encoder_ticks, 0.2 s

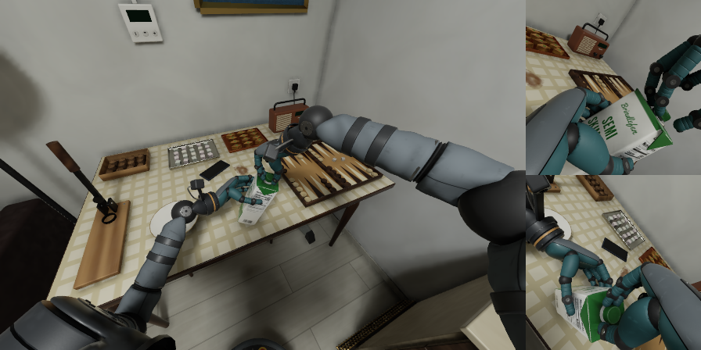R joints 103 2 -97 68 106 -51 -2, 479 153 236, 0 0 -100, 40 92 0, 24, tips 15 21 124, 23 56 125, 6 65 126, -10 40 66, -22 39 60. L joints -3 23 14 110 76 -47 30, 479 181 161, 35 -90 -27, -94 -35 -4, 62, tips 16 -8 125, 21 -85 126, 4 -86 126, -13 -87 122, -27 -86 109. Torso joints 693. Camera 132 32 581, 69 27 -68, 36 -93 0
3224,2070,940,2825,3254,1463,2028,24,15,21,124,23,56,125,6,65,126,-10,40,66,-22,39,60,2010,2313,2202,3296,2918,1518,2386,62,16,-8,125,21,-85,126,4,-86,126,-13,-87,122,-27,-86,109,693

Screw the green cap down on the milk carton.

3304,2059,845,2916,3132,1508,2404,14,16,31,123,23,55,124,6,59,124,-10,40,65,-21,39,59,2008,2314,2204,3294,2919,1517,2387,47,14,-25,123,21,-79,125,5,-82,125,-13,-84,122,-27,-81,110,693
